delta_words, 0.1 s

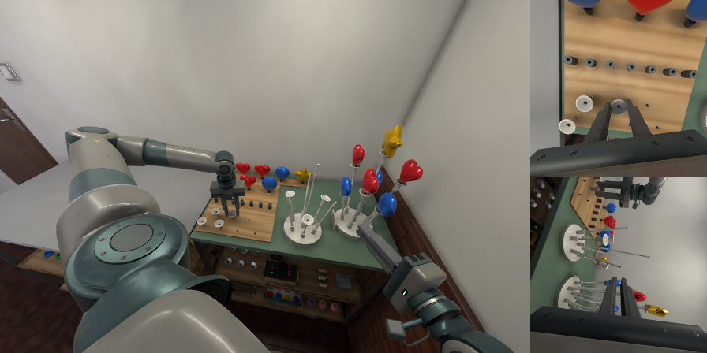R 265 409 283, -21 12 97, -2 -99 12, 9. L -143 601 508, 0 100 0, 100 0 9, 36. Base. Head 46 38. Camera 648, 0 62 79, 100 0 0

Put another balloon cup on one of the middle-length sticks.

R right 0 open 1 L right 1 up 17 close 1 B500500500 E499500
